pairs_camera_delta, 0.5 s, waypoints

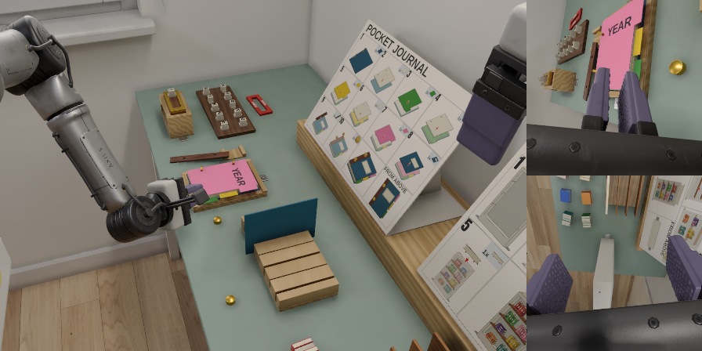R 219 -48 420, -6 70 71, 82 -37 43, 94. L -146 37 1033, 51 -24 83, 16 97 19, 13. Base. Camera 768, 0 -78 -62

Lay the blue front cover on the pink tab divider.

R: position x=+0 y=+0 z=+0 | L: position x=+50 y=+13 z=-58 rotation rx=-31.5 ry=+7.1 rz=-8.4 grip=+3
